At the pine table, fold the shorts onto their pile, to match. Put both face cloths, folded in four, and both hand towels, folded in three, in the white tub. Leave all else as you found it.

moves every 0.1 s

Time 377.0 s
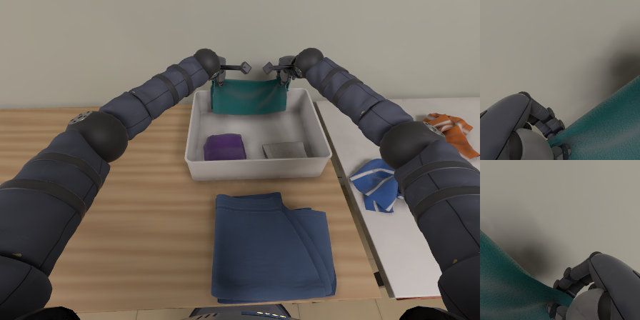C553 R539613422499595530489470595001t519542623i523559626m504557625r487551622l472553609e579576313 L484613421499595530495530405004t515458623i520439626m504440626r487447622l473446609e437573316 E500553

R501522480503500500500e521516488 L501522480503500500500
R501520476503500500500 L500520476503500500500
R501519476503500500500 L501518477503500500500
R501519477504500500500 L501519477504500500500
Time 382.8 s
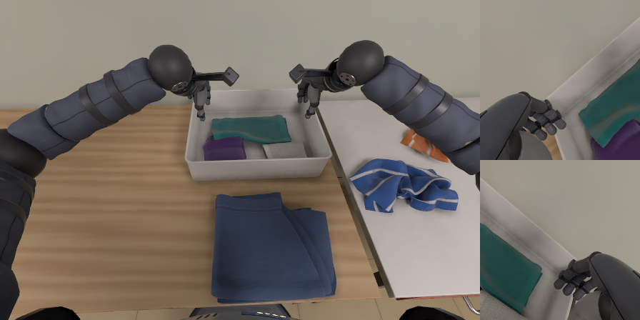C553 R547595369500600508489492599047t515516624i521577625m504577625r487578622l472580609e613573295 L475596367500600509495509400047t515484624i521423625m504422625r487422622l473420609e403572305 E500553

R502484481t500498500i500503500m500503500r500503500l500502500 L477484480t500503500i500497500m500498500r500497500l500498500
R502486479t500498500m500502500 L475486478499500500500i500498500e476489485
R502487478499500500500t500497500i500503500m500502500r500503500l500503500 L473487477498500500500t500502500i500497500m500497500r500497500l500498500
R501488476498500500500e509490494 L471488475t500502500
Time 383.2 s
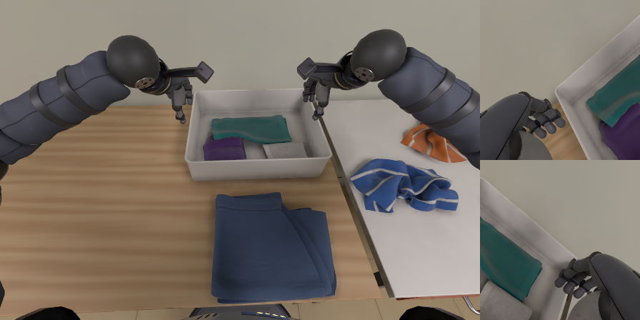C553 R548589360500600507489493599052t515514624i521580625m504580625r487581622l472583609e616570292 L464589357500600507495507400052t515486624i521420625m504420625r487419622l473418609e392568298 E500553

R501490476m500502500e509491493 L471490475498500500500l500498500
R501494480 L476493480
R501497486499500500500 L483496486
R500499494 L492499493
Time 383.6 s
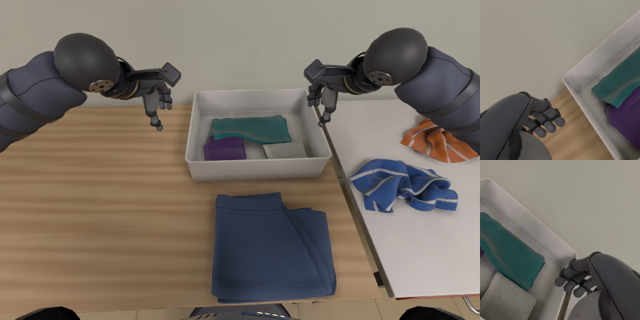C553 R549586352500600505490495599055t515512624i521581625m504582625r487582622l472584609e619568290 L454586348500600506495506400055t515488624i521419625m504419625r487418622l472416609e383566290 E500553

hold
R500500501 L500500501
hold
hold
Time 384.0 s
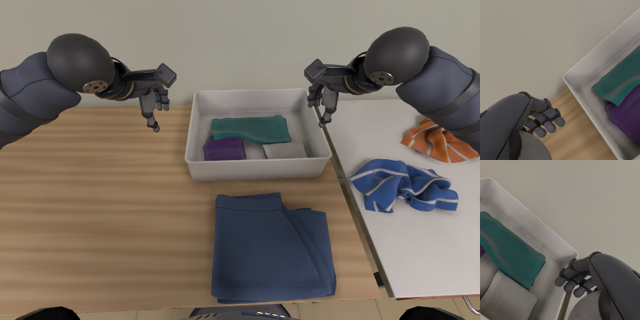C553 R549586351500600505490495599055t515512624i521581625m504582625r487582622l472584609e619568290 L453586348500600505495505400055t515488624i521419625m504419625r487418622l472416609e382566289 E500553

hold
R499501506t500501500i500499500m500499500r500499500l500499500 L507501507501500500500t500499500i500501500m500501500r500501500l500501500
R497503513502499500500t500503500i500497500m500497500r500497500l500497500 L514503515502500500500t500497500i500503500m500503500r500503500l500503500
R495506520503499501500t500505500m500499500 L521506522502500500500t501495500m500501500
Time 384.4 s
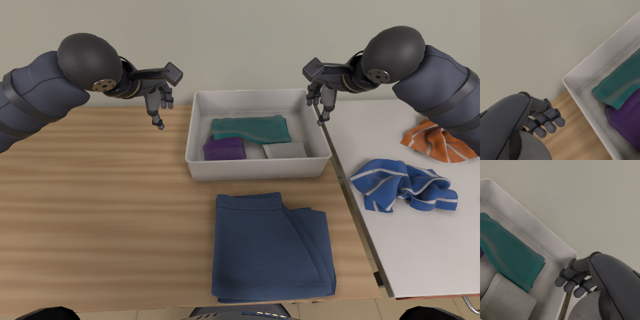C553 R548586353500600505489495599054t515513624i521581625m504581625r487582622l472583609e618568291 L456587350500600506495506400054t515487624i521419625m504419625r487418622l473416609e385566292 E500553

R495508525503500501500t500503500i500497500m500497500r500497500l500498500 L526507527503500500500t500497500i500503500m500503500r500503500l500502500
R495510526504500500500t500504500r500497500l500498500 L527509528504500500500t500496500i500502500m500501500r500503500l500503500
R494511525504499500500t501510499i500494500m500496499r500496500l500496500 L525511527504499500500t501490499i500506500m500504500r500504500l500504500
R494513524504499500500t500501500i500499500m500499500 L523513526504499500500t500499500i500501500m501500500
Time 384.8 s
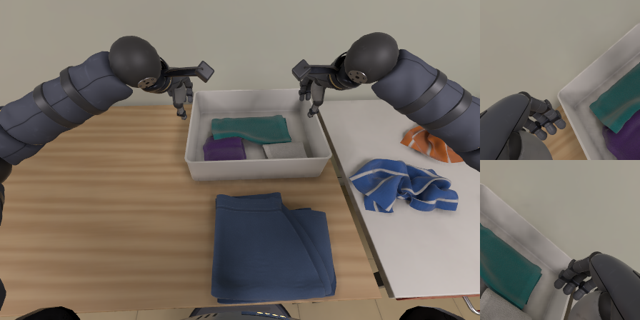C553 R546590363499599510489490599046t515518624i521577625m504578625r487578622l472580609e614571294 L466590361500599511495511401046t515482624i521423625m504422625r487422622l473420609e395570301 E500553

R495514524504500500500t500507499i500495499m500497499r500496500l500496500 L522514526504500500500t500493499i500505499m500503500r500504500l500504500
R495515524504500500500t499499500i500498500m500497500 L520515526505500500500t499501501i500502500m500503500
R495516523504499501500t500503500m500499500r500496500l500496500 L518516525505499500500t500498500m500501500r500504500l500504500
R495517522505499501500t501511498i500494499m500497500 L516517524504499500500t501489498i500507499m500503499e518505509
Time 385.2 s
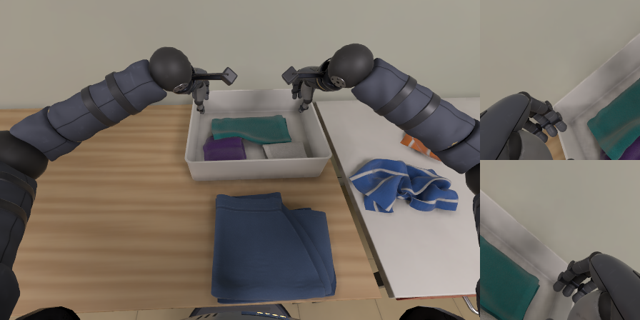C553 R543597375499599516487484598036t515523624i521573625m504575625r487573622l472575609e610575297 L476597374500599517496517402037t515478624i521427625m504425625r487427622l472425609e405573306 E500553

R496518522505500500500t500502500i500496500m500496500r500496500l500496500 L514517524504500500500t500497500i500505500m500504500r500504500l500504500
R496519522503500500500t500500501 L512517524503500500500
R496519522502500500500t499498502i500498501m500496501r500496500l500496500e490505506 L509520524502500500500t499502502i500502501m500504501r500503500l500504500
R496522523m500496501r500498500 L508522525m500504500r500502500
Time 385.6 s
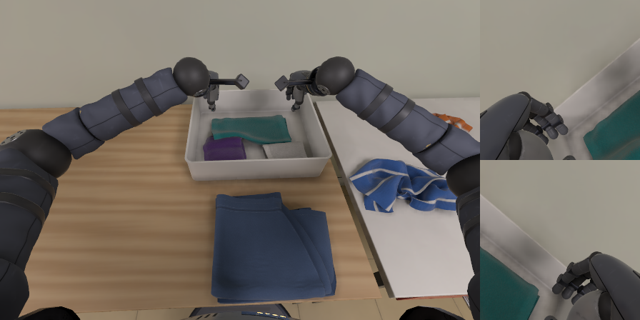C553 R541605385499598521487479597029t515526624i521569625m504571625r487568622l472571609e605578299 L481605385499598521496521402029t515474624i521432625m504429625r487431622l472430609e412576309 E500553

R496524524501500500500t500503500i500496500m500495500r500497500l500497500 L508525525501500500500t500497500i500503500m500505500r500503500l500503500
R496528523t500504499i500498499m500499499 L508528525m500501500
R497530522t501509498i500496499m500498499r500496500l500497500 L508530524t501492498i500504499m500501500r500504500l500503500
R497531521t500501500i499500500m500499500 L506531522t500499500i500501500
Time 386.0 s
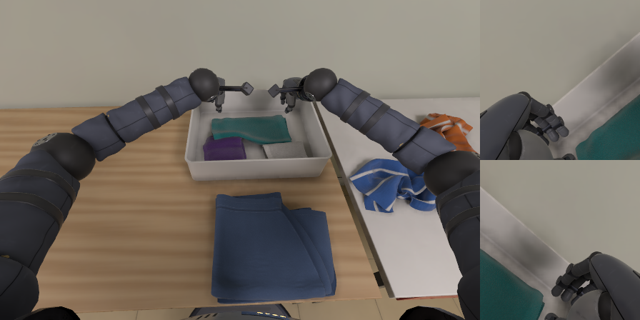C553 R540617396499598521487479597020t515531624i521565625m504567625r487565622l472567609e598582302 L485617396499598521496521402021t515470624i521436625m504433625r487435622l472433609e421580311 E500553

R497531518t500506499i500497500m500497500r500497500l501497500 L505532519t500494498i500503499m500502499r500503500l500503500e518508502
R498533513t499499501i500499501 L504532514t499500500i500502500m500503500e516508501
R499533510i500501500m500499500 L503531510m500504500
R499534506t501509497i500495498m500497499l500499500 L503532506m500504501
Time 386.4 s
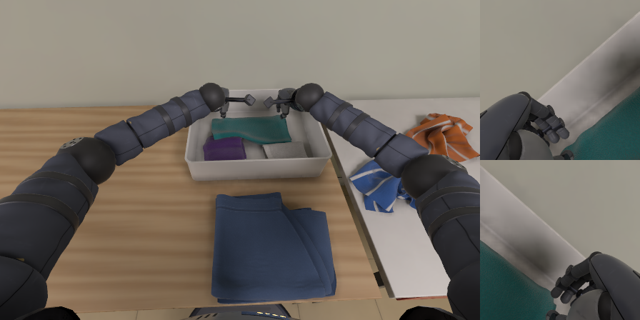C553 R539631402499598521487479597017t515533624i521563625m504564625r487562622l473564609e591587303 L487631403499598521496521402016t515467623i521438625m504436625r487438622l472436609e429584311 E500553

R499533504t500499500i500498500m500498500 L502531504t501496499i500502499m500501499
R499527502t500504499i500498500m500499500 L501526502t501486496i500507498m500502499
R500519501t501508498i500497500m500499500 L500518501t500501500i500499500m500501500
R500510500t501514495i500494498m500497499 L500509499t500498500i500501500m500503500
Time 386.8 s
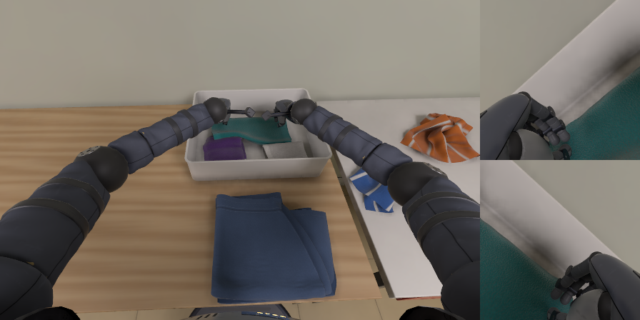C553 R539643403499598521487479597008t516539623i521560625m504562625r487562622l473564609e587592303 L487642404499598521496521402005t516460622i521443624m504438625r487438622l472436609e433589310 E500553

Rt500496501i500501500m500500501 Lt499508503i500496502m500500501
Rt499488503i500504501m500500501 Lt500500501i500500501m500499500
Rt499488504 Lt500504502i500498501
hold
